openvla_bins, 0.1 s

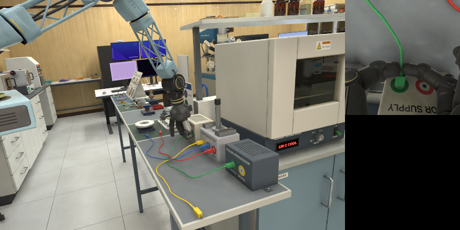R 63 109 1140, 22 92 32, -39 -22 89, 0, tips 0 -15 157, 30 98 175, 0 9 160, -30 97 175. Camera 1308, -8 -96 -27

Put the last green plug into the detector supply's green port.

128 128 128 128 128 128 1 128 127 129 128 130 127 128 130 129 128 130 127
